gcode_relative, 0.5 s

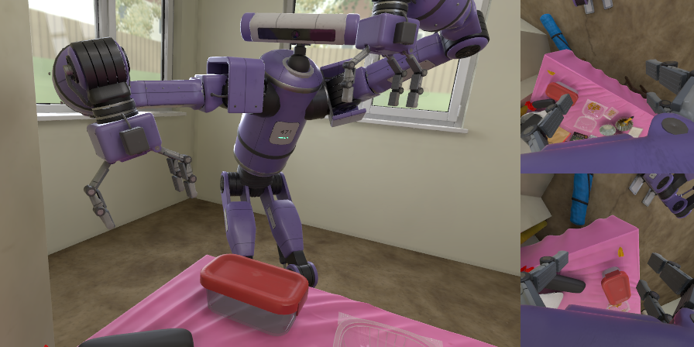R 511 -444 144, -2 30 -95, -29 91 29, 128. L 517 -3 355, 0 0 -100, 0 100 0, 128. Camera 1087 -468 356, -91 35 -23, 34 94 8

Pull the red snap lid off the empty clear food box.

T1 G91 G1 X44.2 Y53.5 Z-7.6 A-0.7 B-1.0 C8.4 S128.0
